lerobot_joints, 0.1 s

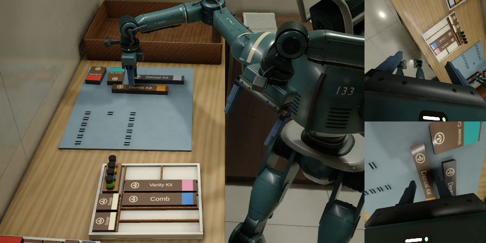R joints 78 124 -86 88 -84 85 21, 123 -688 67, -1 0 -100, -84 -54 1, 49. L joints 143 10 -107 83 -46 76 -122, 419 -47 349, 24 -21 -95, -18 -97 17, 110. Torso joints 374. Base. Camera 1110 297 956, -62 -48 -62, -61 80 0
{"right_j1.pos": 78.3, "right_j2.pos": 124.3, "right_j3.pos": -86.2, "right_j4.pos": 88.3, "right_j5.pos": -83.5, "right_j6.pos": 84.8, "right_j7.pos": 21.0, "right_grip.pos": 45, "left_j1.pos": 143.3, "left_j2.pos": 10.4, "left_j3.pos": -106.7, "left_j4.pos": 83.5, "left_j5.pos": -46.0, "left_j6.pos": 76.2, "left_j7.pos": -122.2, "left_grip.pos": 100, "t1.pos": 374.0, "forward.pos": 0.0, "left.pos": 0.0, "turn_left.pos": 0.0}

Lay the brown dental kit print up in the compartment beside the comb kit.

{"right_j1.pos": 78.6, "right_j2.pos": 123.8, "right_j3.pos": -88.6, "right_j4.pos": 88.2, "right_j5.pos": -83.6, "right_j6.pos": 82.5, "right_j7.pos": 21.1, "right_grip.pos": 45, "left_j1.pos": 143.3, "left_j2.pos": 10.4, "left_j3.pos": -106.7, "left_j4.pos": 83.4, "left_j5.pos": -46.0, "left_j6.pos": 76.2, "left_j7.pos": -122.2, "left_grip.pos": 100, "t1.pos": 374.0, "forward.pos": 0.2, "left.pos": 0.1, "turn_left.pos": 0.0}
